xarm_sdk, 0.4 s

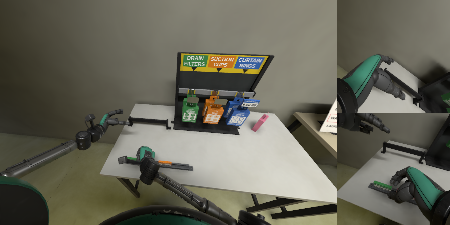R 331 194 69, 2 48 -87, 100 -1 1, 23, tips 15 27 125, 24 66 126, 6 66 125, -10 41 66, -21 39 59. L 509 309 188, 60 -71 -38, -76 -65 1, 96, tips 15 12 123, 24 -105 125, 6 -107 125, -10 -40 66, -21 -39 59. Base. Head 6 43. Camera 86 9 653, 72 7 -69, 10 -100 0
right.set_servo_cartesian([330.7, 194.5, 69.0, 179.2, -29.0, 89.7])
right.set_gripper_position(208)
right.move_thumb(15.5, 27.5, 124.5)
right.move_index(24.0, 65.9, 125.5)
right.move_middle(6.0, 65.9, 125.4)
right.move_ring(-9.6, 40.6, 66.2)
right.move_little(-21.4, 39.3, 59.4)
left.set_servo_cartesian([508.7, 309.4, 188.5, 178.9, -67.9, -48.8])
left.set_gripper_position(850)
left.move_thumb(15.2, 12.3, 123.0)
left.move_index(24.3, -105.2, 124.5)
left.move_middle(6.0, -106.6, 125.4)
left.move_ring(-9.8, -39.8, 66.1)
left.move_little(-21.1, -38.7, 59.2)
base.move(0.0, 0.0, 0.0)
head.move(5.7, 43.0)

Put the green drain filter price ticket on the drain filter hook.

right.set_servo_cartesian([331.0, 202.7, 66.2, 178.7, -29.1, 90.0])
right.set_gripper_position(212)
right.move_thumb(15.5, 26.8, 124.6)
right.move_index(24.0, 65.9, 125.6)
right.move_middle(5.9, 65.9, 125.3)
right.move_ring(-9.6, 40.7, 65.8)
right.move_little(-20.8, 39.2, 59.1)
left.set_servo_cartesian([508.8, 309.1, 188.5, 178.9, -67.9, -48.8])
left.move_thumb(15.4, 12.1, 123.1)
left.move_index(24.2, -105.4, 124.6)
left.move_ring(-9.8, -39.9, 66.1)
left.move_little(-20.8, -38.6, 59.2)
base.move(0.0, -0.1, 0.0)
